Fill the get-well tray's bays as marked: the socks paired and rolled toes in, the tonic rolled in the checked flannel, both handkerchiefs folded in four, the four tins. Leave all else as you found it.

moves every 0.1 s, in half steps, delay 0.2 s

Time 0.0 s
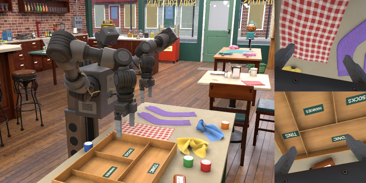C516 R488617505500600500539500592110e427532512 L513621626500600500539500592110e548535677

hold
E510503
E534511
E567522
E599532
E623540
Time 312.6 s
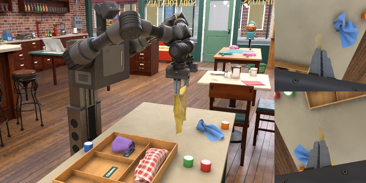C516 R550598576500600500408500539002e493513555 L569599621500600500592500461002e564512681

hold
hold
hold
hold
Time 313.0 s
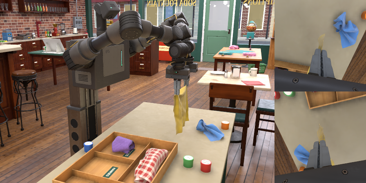C516 R550598576500600500408500539002e493513555 L569599621500600500592500461002e564512681

hold
hold
hold
hold
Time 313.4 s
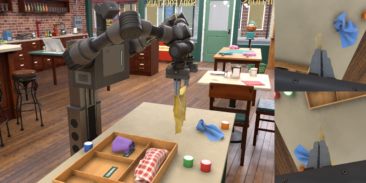C516 R550598576500600500408500539002e493513555 L569599621500600500592500461002e564512681

hold
hold
hold
hold
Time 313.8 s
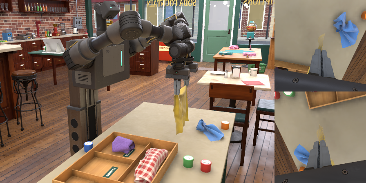C516 R550598576500600500408500539002e493513555 L569599621500600500592500461002e564512681

hold
hold
hold
hold
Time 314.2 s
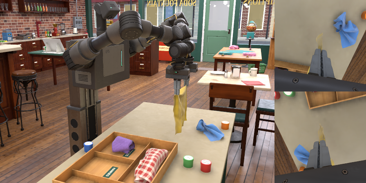C516 R550598576500600500408500539002e493513555 L569599621500600500592500461002e564512681

hold
hold
hold
hold
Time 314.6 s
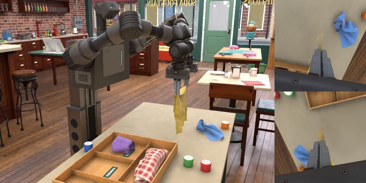C516 R550598576500600500408500539002e493513555 L569599621500600500592500461002e564512681

hold
R485500504 L487500505
R470502511 L471502515
R452504517 L454502523
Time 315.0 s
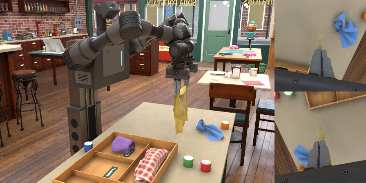C516 R550598576500600500408500539002e492513555 L569599621500600500592500461002e564512681

R440504521 L443504527
R434506523 L438506528
R436506522e477492474 L438508528
R436508522e478492479 L438508528
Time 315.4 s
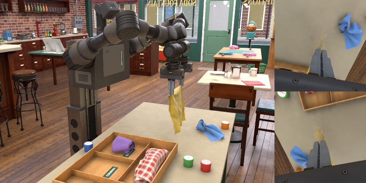C516 R541599579500600500408500539002e489512550 L561599625500600500592500461002e565512685

R436508522 L438508528
R436508525 L439508530
R436508522 L438508531e496492501
R436510522 L439508530
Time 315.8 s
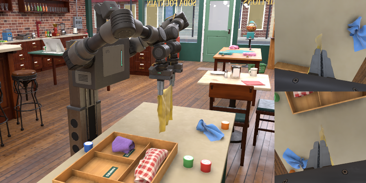C516 R528601584500600500408500539002e484511545 L549601631500600500592500461002e566512687

R439512520 L443512527
R461522512 L464522518
R490532500 L491532507
R521538488 L523538494
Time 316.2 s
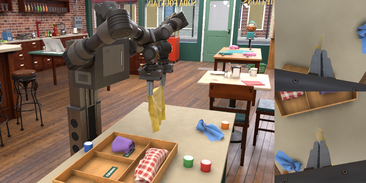C516 R514603589501600500408500539002e482512541 L535603637500600500592500461002e565512686

R544540481 L546540484
R553542477e525528509 L555542480
R552542475 L554542481
R550542476 L552544482
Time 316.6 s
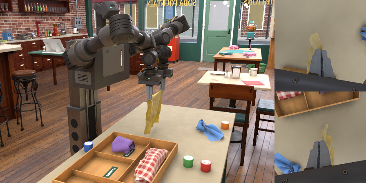C516 R518610588500600501408500539002e485517541 L538610636499600500592501461002e568517685

R548544477 L552544482
R550544476 L551544481
R552544475 L554544481e506528488
R550544476 L554544481
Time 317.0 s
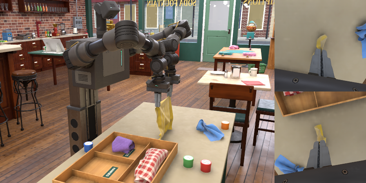C516 R529619583500600501408499539002e491525543 L550620631499600500592501461002e571526683

R548544477 L552544482
R550544476 L550544483
R550544476 L549544482
R550546476 L551546481
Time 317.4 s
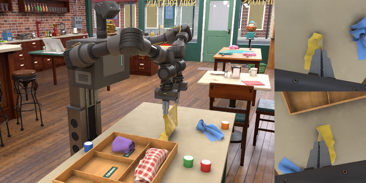C516 R538627579499600501408499539002e494531545 L559628628499600500592501461002e572531681

R548544477 L552544482
R538536480 L542536485
R527526486 L529526492
R514512492 L516512498
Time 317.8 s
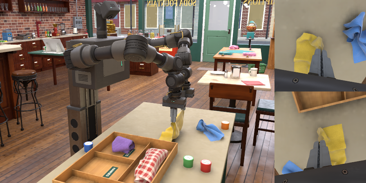C516 R549637574499600501408499539002e500540550 L570637623499600500592501461002e572540677

hold
hold
hold
hold
